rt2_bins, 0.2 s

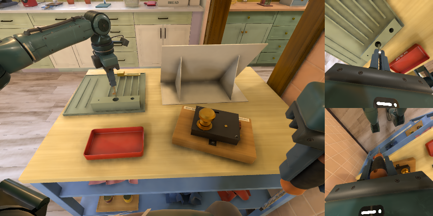R 259 -120 266, -1 -1 -100, 4 100 -1, 33. L 533 385 136, 1 0 -100, -61 -79 0, 5. Base. Head 19 42. Camera 108 28 469, 70 25 -67, 33 -94 0

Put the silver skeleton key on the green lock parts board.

0 128 128 128 128 128 128 255 127 129 127 126 124 129 255 128 128 128 128 128
